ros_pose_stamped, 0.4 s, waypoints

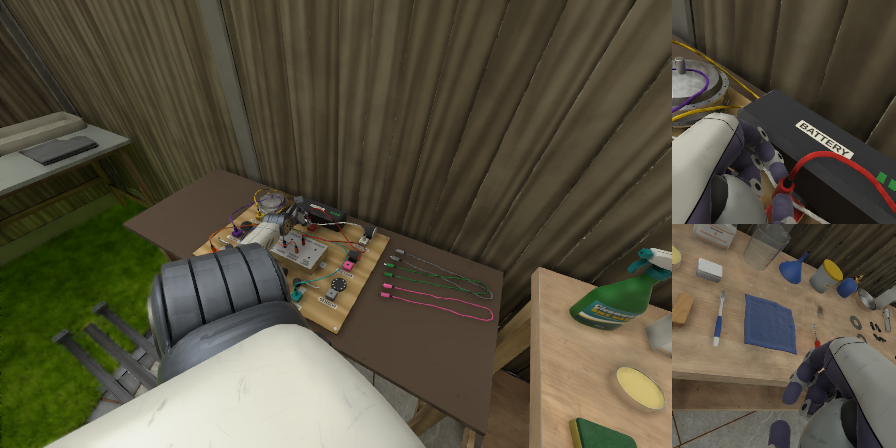R 392 -471 1202, 0 0 -100, 100 0 0, 6, tips 18 32 106, 18 62 108, 7 44 74, -10 40 66, -22 39 59. L 399 766 865, 71 -6 -70, -8 -100 0, 1, tips 15 -36 106, 19 -58 110, 7 -45 63, -10 -43 55, -22 -42 50. Base. Head 58 43. Camera 93 70 1557, 38 62 -69, 85 -52 0
right_pose: {position: {x: 0.3915, y: -0.4709, z: 1.2020}, orientation: {x: -0.708, y: -0.707, z: 0.002, w: 0.001}}
right_gripper: {position: 0.0065}
right_thumb: {thumb_x: 0.0181, thumb_y: 0.0315, thumb_z: 0.1062}
right_index: {index_x: 0.0182, index_y: 0.0624, index_z: 0.1079}
right_middle: {middle_x: 0.0066, middle_y: 0.0435, middle_z: 0.0739}
right_ring: {ring_x: -0.0098, ring_y: 0.0403, ring_z: 0.0660}
right_little: {little_x: -0.0215, little_y: 0.0395, little_z: 0.0594}
left_pose: {position: {x: 0.3995, y: 0.7663, z: 0.8654}, orientation: {x: 0.922, y: -0.035, z: 0.384, w: 0.015}}
left_gripper: {position: 0.0008}
left_thumb: {thumb_x: 0.0149, thumb_y: -0.0357, thumb_z: 0.1057}
left_index: {index_x: 0.0192, index_y: -0.0581, index_z: 0.1097}
left_middle: {middle_x: 0.0065, middle_y: -0.0449, middle_z: 0.0626}
left_ring: {ring_x: -0.0100, ring_y: -0.0434, ring_z: 0.0554}
left_little: {little_x: -0.0220, little_y: -0.0418, little_z: 0.0505}
base: {forward: 0.0000, left: 0.0000, turn_left: 0.000}
head: {pan: 1.020, tilt: 0.759}

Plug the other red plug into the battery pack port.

right_pose: {position: {x: 0.3920, y: -0.4708, z: 1.2017}, orientation: {x: -0.708, y: -0.707, z: 0.003, w: 0.001}}
right_gripper: {position: 0.0067}
right_thumb: {thumb_x: 0.0180, thumb_y: 0.0313, thumb_z: 0.1063}
right_index: {index_x: 0.0182, index_y: 0.0620, index_z: 0.1074}
right_middle: {middle_x: 0.0066, middle_y: 0.0439, middle_z: 0.0736}
right_ring: {ring_x: -0.0098, ring_y: 0.0402, ring_z: 0.0656}
right_little: {little_x: -0.0215, little_y: 0.0395, little_z: 0.0592}
left_pose: {position: {x: 0.4119, y: 0.7668, z: 0.8450}, orientation: {x: 0.916, y: -0.031, z: 0.399, w: 0.013}}
left_gripper: {position: 0.0002}
left_thumb: {thumb_x: 0.0188, thumb_y: -0.0489, thumb_z: 0.0986}
left_index: {index_x: 0.0214, index_y: -0.0421, index_z: 0.0988}
left_middle: {middle_x: 0.0066, middle_y: -0.0449, middle_z: 0.0627}
left_ring: {ring_x: -0.0101, ring_y: -0.0435, ring_z: 0.0553}
left_little: {little_x: -0.0223, little_y: -0.0417, little_z: 0.0506}
base: {forward: -0.0001, left: 0.0001, turn_left: 0.000}
head: {pan: 1.018, tilt: 0.759}
